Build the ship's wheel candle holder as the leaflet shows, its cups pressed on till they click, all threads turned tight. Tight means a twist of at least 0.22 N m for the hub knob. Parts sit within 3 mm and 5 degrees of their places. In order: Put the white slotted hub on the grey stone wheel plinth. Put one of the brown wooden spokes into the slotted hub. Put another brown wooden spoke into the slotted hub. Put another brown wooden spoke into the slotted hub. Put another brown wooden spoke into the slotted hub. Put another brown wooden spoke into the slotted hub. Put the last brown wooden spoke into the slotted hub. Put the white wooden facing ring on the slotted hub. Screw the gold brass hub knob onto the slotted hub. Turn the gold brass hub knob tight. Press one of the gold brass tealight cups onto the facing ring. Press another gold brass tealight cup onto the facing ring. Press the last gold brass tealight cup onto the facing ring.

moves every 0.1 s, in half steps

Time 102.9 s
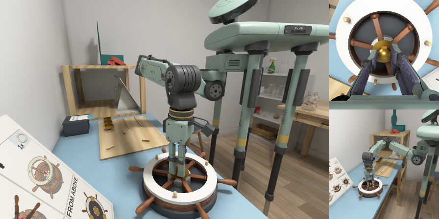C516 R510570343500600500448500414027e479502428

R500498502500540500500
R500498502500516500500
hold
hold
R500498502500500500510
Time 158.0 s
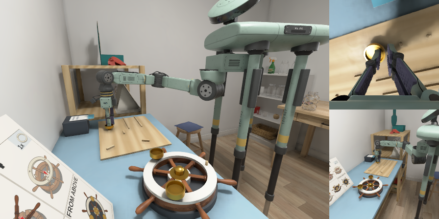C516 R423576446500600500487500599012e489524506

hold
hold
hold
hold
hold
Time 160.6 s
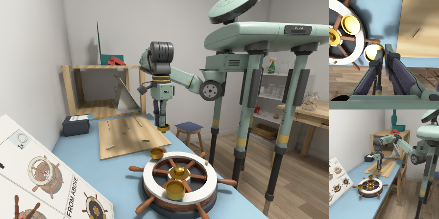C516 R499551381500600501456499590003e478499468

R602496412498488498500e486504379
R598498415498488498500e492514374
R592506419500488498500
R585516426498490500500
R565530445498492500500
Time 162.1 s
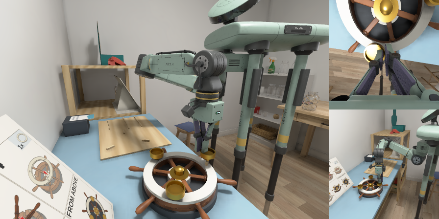C516 R529561355500600500444500583003e478502430

R502514500
R500512500
hold
hold
hold
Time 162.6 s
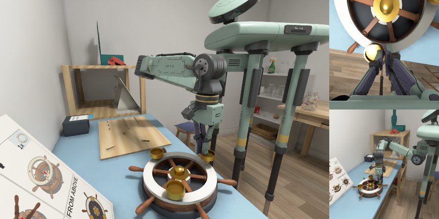C516 R530563355500600500444500583003e478503429

R500500500
R500494500
R500488500
R500486500
R500490500
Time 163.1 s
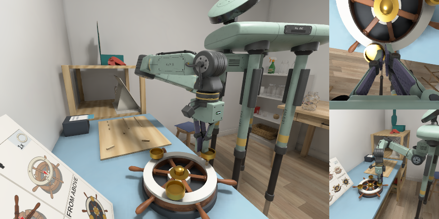C516 R530561355500600500444500583003e478502429

hold
hold
hold
R500506500
R498512500
R498516500
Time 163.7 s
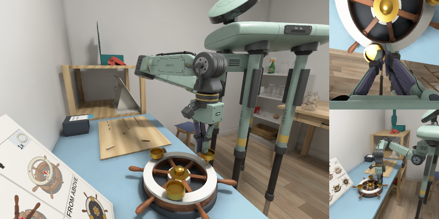C516 R529562355500600500444500583003e478503429

R500514500
R500508500e502494502
Re502494502
hold
hold
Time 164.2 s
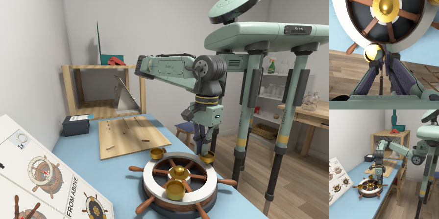C516 R529564355500600500444500583003e478503429

R500508500
R500518500
R500524500
R500522500
R500528500
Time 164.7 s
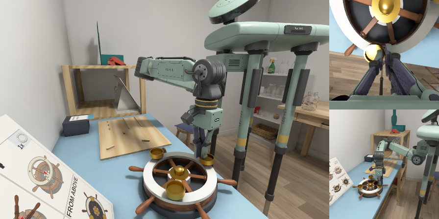C516 R529566355500600499444500583003e477504429

R502532500
R502534500
hold
hold
R500520500
R500512500
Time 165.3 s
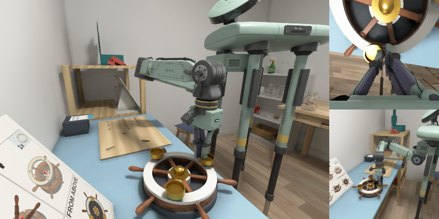C516 R529567355500600499444501583003e477505429

R500502500e502494500
R502496500
R502494500
hold
hold
R500496500500500500510
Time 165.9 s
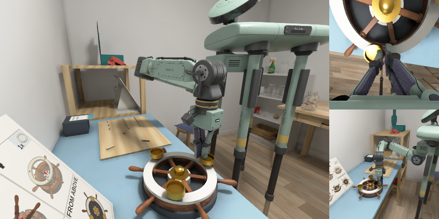C516 R529567355500600500444500583003e478504429

R500496500500500500508
hold
hold
hold
hold
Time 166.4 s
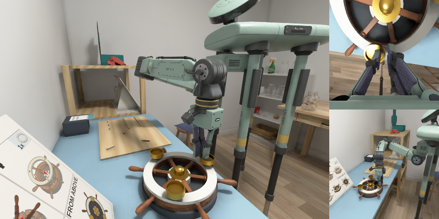C516 R529566355500600500444500583014e478504429

R500492500
R500478500
R498458500
R496438502498500502500e507470511
R483422508495500509540e509462521
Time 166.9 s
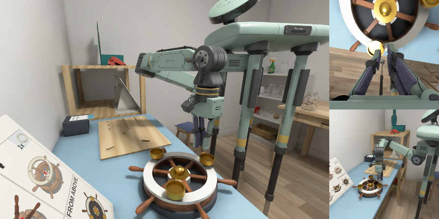C516 R529556355499600499444500583014e479501430

R464410517488500520540e500476534
R443408528482500529540e497476557
R428410536476500535540
R424420536475500538500
R428428536477500537500
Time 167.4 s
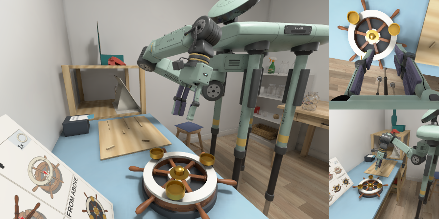C516 R513534363472594480444501583050e479493446

R437442530480500533500
R449454525484500528500
R462464517487500522500e508488547
R472474514490502515500
R483484508495502509500
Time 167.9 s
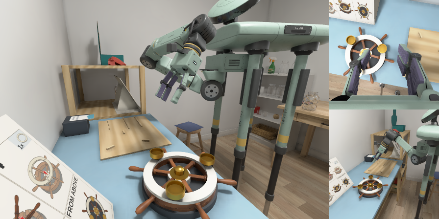C516 R502523368454583469444500583060e481490460

hold
hold
R500502500500500500500
hold
hold
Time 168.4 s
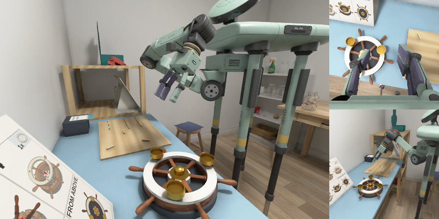C516 R502523368454583469445500583060e481490461

hold
hold
hold
